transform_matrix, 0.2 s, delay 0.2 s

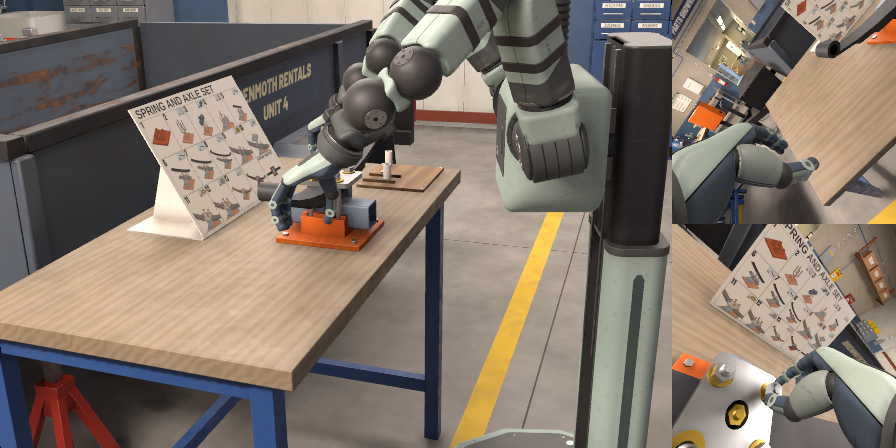R 477 -140 947, 4 -2 -100, 77 -64 4, 6, tips 13 26 104, 13 51 106, 6 37 52, -8 36 47. L 433 380 998, 0 0 -100, -97 25 0, 40, tips 37 -22 103, 17 -75 105, 6 -75 107, -11 -74 102. Base. Camera 278 1467 1388, 10 -94 -34, -99 -10 -3
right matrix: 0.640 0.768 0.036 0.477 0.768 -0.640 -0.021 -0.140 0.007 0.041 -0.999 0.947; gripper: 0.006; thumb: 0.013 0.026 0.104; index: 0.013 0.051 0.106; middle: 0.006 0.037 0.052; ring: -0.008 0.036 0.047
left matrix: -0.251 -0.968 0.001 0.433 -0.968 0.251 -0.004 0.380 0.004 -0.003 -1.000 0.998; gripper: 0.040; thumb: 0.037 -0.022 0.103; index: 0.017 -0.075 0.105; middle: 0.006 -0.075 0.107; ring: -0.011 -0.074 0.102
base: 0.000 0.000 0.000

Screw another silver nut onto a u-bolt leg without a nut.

right matrix: 0.499 0.866 0.035 0.477 0.867 -0.499 -0.021 -0.139 -0.001 0.040 -0.999 0.949; gripper: 0.008; thumb: 0.013 0.025 0.104; index: 0.013 0.053 0.106
left matrix: -0.251 -0.968 0.001 0.433 -0.968 0.251 -0.004 0.381 0.003 -0.002 -1.000 0.998; index: 0.016 -0.074 0.105; middle: 0.006 -0.074 0.107; ring: -0.011 -0.075 0.103
